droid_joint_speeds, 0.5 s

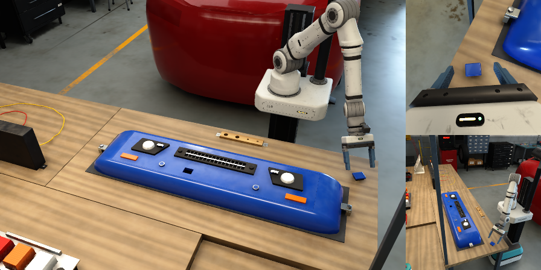R joints -48 36 124 -143 22 -20, 469 387 61, 56 30 -77, 48 -88 0, 90. Torso joints 544. Base. Camera 1667 212 1060, -73 -30 -62, -36 93 -2

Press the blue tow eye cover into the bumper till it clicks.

[0.01, 0.13, -0.06, -0.14, 0.05, 0.15, 0.40, 0.000, 0.000, 0.000, 0.000]
